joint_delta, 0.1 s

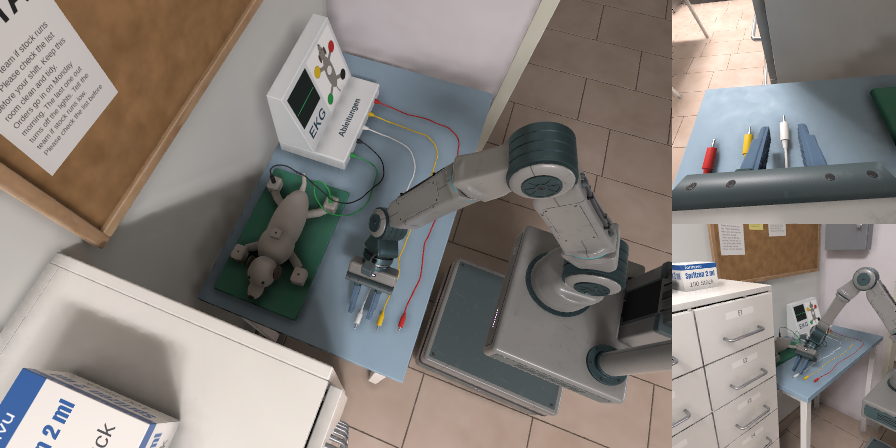R joints -4 32 9 118 70 48 41, 485 262 30, -4 76 -64, 100 4 0, 34. Torso joints 445. Base. Camera 431 458 1022, 18 -35 -92, -92 -40 -3

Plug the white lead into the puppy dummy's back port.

R496514506499514487487500 B500500500
